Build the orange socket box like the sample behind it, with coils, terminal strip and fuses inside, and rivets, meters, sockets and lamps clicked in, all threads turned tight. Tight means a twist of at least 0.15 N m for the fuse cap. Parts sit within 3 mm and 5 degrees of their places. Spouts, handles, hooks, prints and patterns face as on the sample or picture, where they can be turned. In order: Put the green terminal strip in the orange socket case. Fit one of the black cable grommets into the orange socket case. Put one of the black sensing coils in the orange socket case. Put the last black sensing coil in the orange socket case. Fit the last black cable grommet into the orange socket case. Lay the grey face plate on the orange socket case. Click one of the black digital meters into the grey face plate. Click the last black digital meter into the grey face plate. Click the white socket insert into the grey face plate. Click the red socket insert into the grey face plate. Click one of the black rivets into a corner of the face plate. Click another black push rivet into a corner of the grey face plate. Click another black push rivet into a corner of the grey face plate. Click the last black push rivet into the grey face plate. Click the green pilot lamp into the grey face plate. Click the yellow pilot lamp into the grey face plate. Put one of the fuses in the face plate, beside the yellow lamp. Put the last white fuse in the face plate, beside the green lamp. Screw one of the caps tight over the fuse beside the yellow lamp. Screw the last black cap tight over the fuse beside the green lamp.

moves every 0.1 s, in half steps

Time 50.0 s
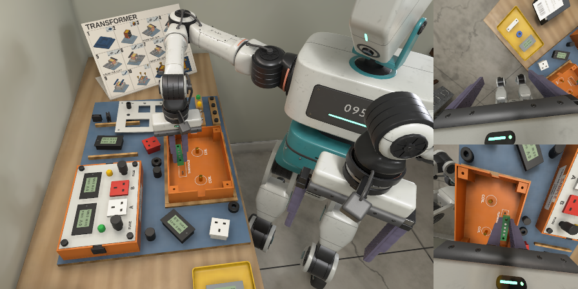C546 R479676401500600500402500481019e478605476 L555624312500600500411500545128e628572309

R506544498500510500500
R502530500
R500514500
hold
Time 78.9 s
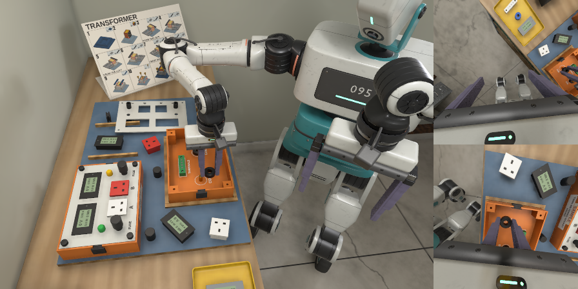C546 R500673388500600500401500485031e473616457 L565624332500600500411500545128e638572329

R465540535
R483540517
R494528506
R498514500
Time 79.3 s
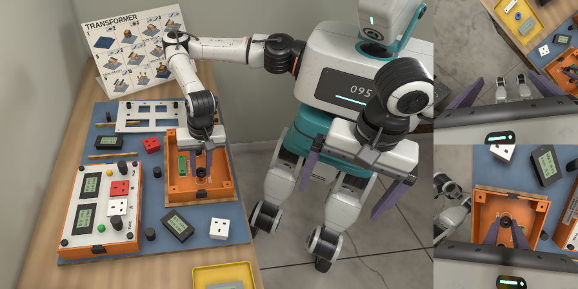C546 R495681393500600500401500485031e474616465 L565624332500600500411500545128e638572329

R500506500
hold
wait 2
R500502500
R498504500500502500500
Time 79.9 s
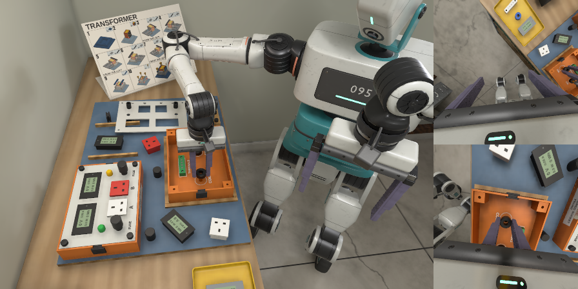C546 R495682393500600500401500485031e474616465 L565624332500600500411500545128e638572329

R498508500
R500510500
R502512500
R500512500
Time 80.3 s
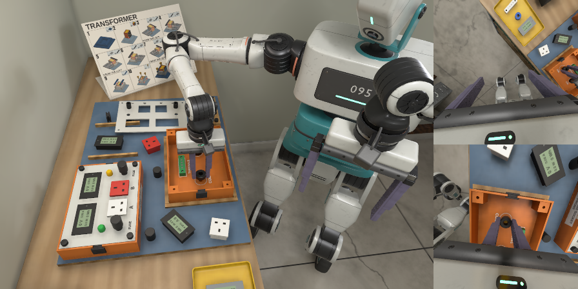C546 R495685393500600500401500486031e474617465 L565624332500600500411500545128e638572329

R500510500
R500510500
R500510500
R500512500
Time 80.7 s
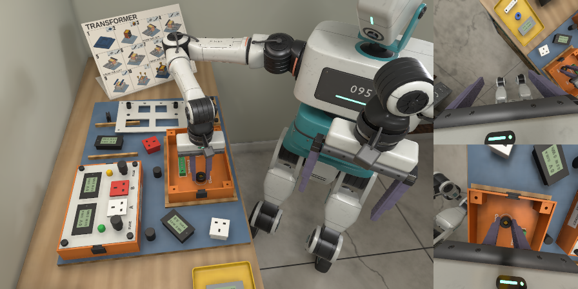C546 R495687393500600500401500486031e474617465 L565624332500600500411500545128e638572329

R500512500
R500510500
R500506500
hold
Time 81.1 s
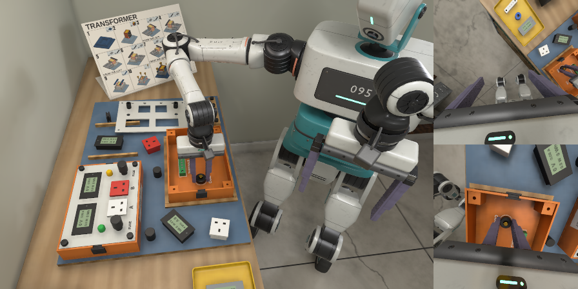C546 R495689393500600500401500486031e474618465 L565624332500600500411500545128e638572329

hold
R500502500500500500512
hold
hold
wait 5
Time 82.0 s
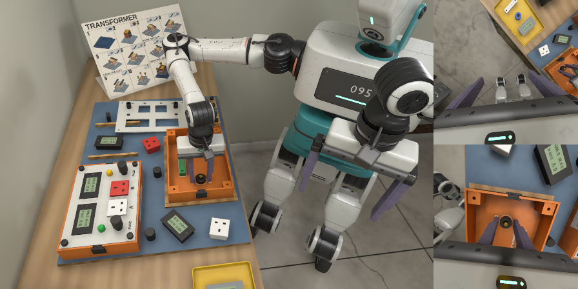C546 R495689393500600500401500486043e474618465 L565624332500600500411500545128e638572329

R500476500
R496452502500500500484
R481438515500498500500
R460434531
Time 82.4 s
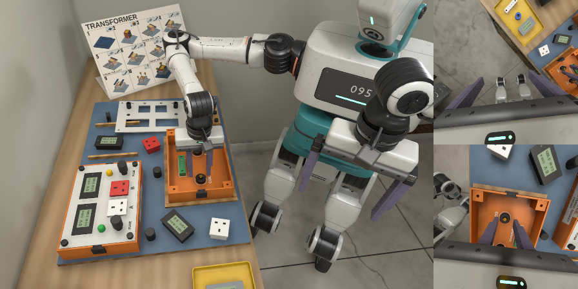C546 R493680394500600500401500485032e474615467 L565624332500600500411500545128e638572329

R438454548500496500500
R423480560500496500500
R417494566500496500500
R415496566500494500500
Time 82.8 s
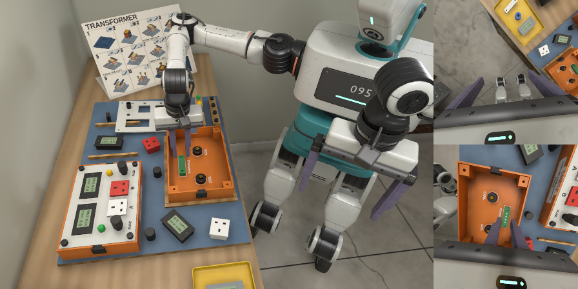C546 R477674406500600500402500482027e479608482 L565624332500600500411500545128e638572329

R415496566500494500500
R415498566500496500500
R415498566502496500500e520494534
R415498566502494502500
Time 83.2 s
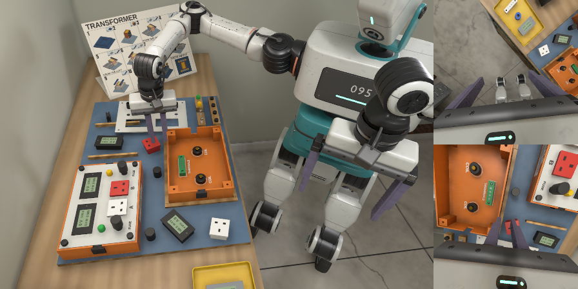C546 R458673421501600500402501479027e485604491 L565624332500600500411500545128e638572329

R415496566500494502500
R417498568502494502500
R415496566502494502500
R415496564500496502500
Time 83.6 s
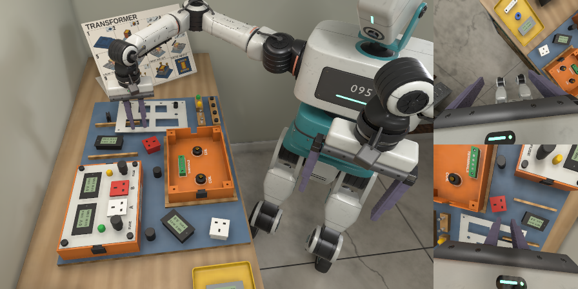C546 R439672436501600500403501474027e487603494 L565624332500600500411500545128e638572329

R417498564500496502500
R415498566502494502500
R415496566502494502500
R415500562500494502500
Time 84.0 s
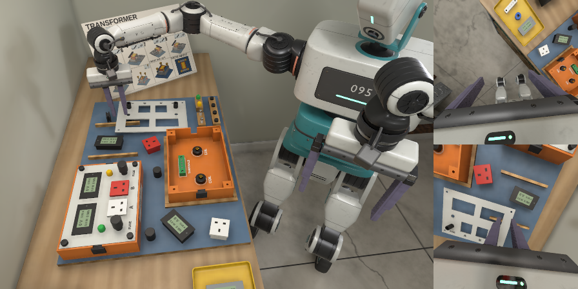C546 R420672451501600500404500471027e484604490 L565624332500600500411500545128e638572329

R421512558
R432528551502496502500
R455540533
R477542514502498502500
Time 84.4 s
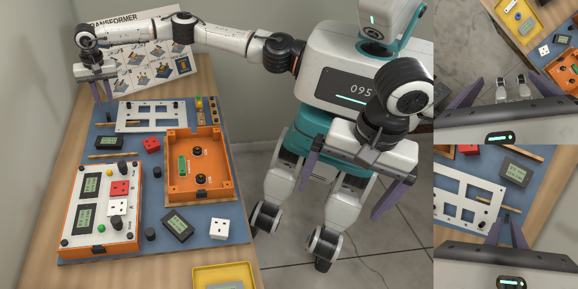C546 R406677462501600499405500468027e479609480 L565624332500600500411500545128e638572329

R492526503
hold
hold
hold
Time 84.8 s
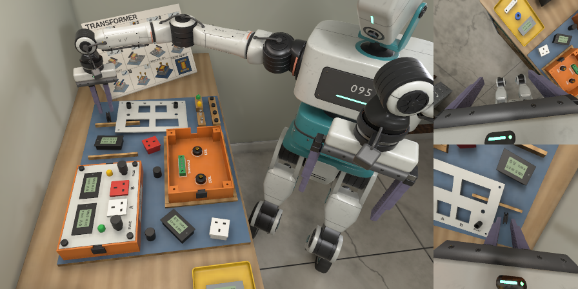C546 R405680462500600500405500468027e478609479 L565624332500600500411500545128e638572329

hold
hold
R502520500
R502538500
R502536502
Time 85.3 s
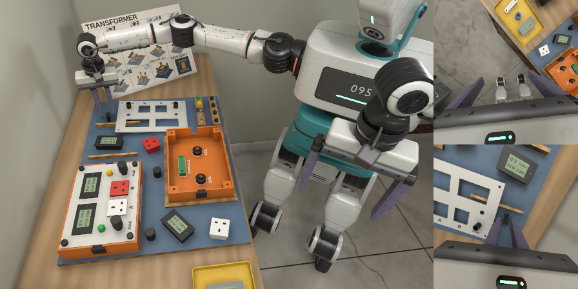C546 R405685462500600500405500468027e478610479 L565624332500600500411500545128e638572329

R502526500
R500512500
R500504500
hold
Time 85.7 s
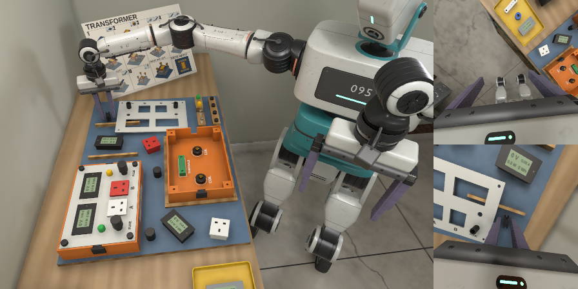C546 R405688462500600500405500468027e478610479 L565624332500600500411500545128e638572329

R500500500500500500473
hold
hold
hold
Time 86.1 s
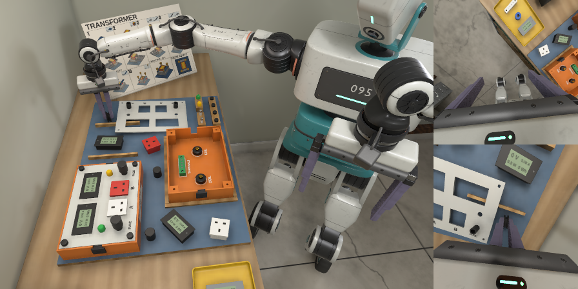C546 R405688462500600500405500468012e478610479 L565624332500600500411500545128e638572329

hold
hold
R506470496500498500500
R517444493500492500500
R539446491500480500500
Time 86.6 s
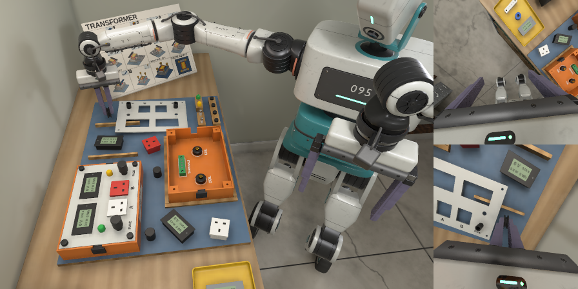C546 R408680461499600500407499463012e479608482 L565624332500600500411500545128e638572329

R561462485500470498500e534472559
R572476481500466498500e536478557
R574484479500466498500
R574488479498466498500
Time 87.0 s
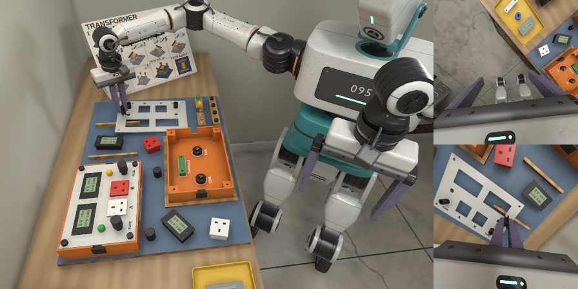C546 R424675457499600501420499440012e487602495 L565624332500600500411500545128e638572329

R572488481498464498500
R572488479500464498500
R572486479500464498500
R572486479500466496500
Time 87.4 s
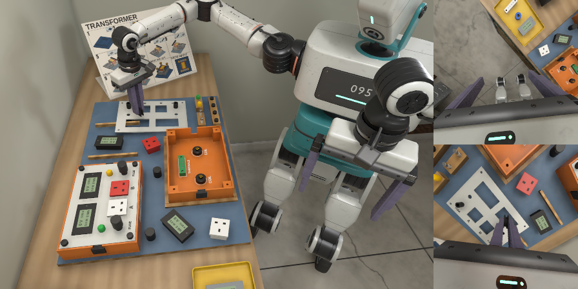C546 R440672453499600500439500421012e495597502 L565624332500600500411500545128e638572329

R572486479498466496500
R572488479498464498500e528494524
R570486479500464500500e526496522
R570486481500466498500e523496518
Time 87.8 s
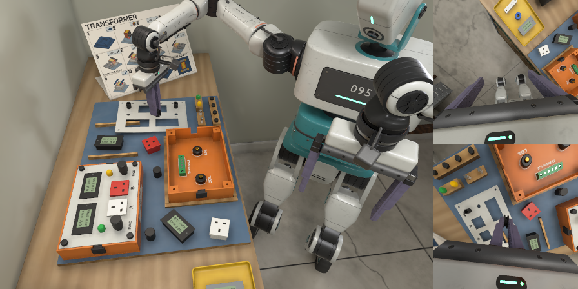C546 R456669448499600500463500407012e501595507 L565624332500600500411500545128e638572329

R572486481500466498500e521498516
R572486479500466498500
R572486479500466498500
R570488479500464498500
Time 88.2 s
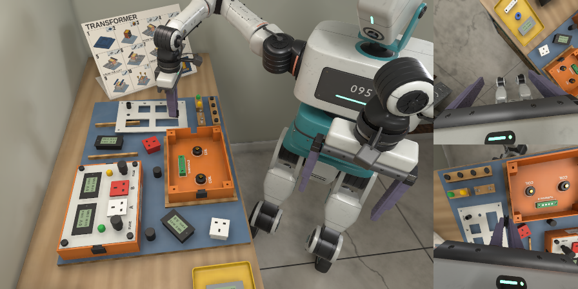C546 R472666444499600500489500401012e505595511 L565624332500600500411500545128e638572329

R570490481500466498500
R566506481498468498500
R557526482498472498500
R539538491500482498500e496508498
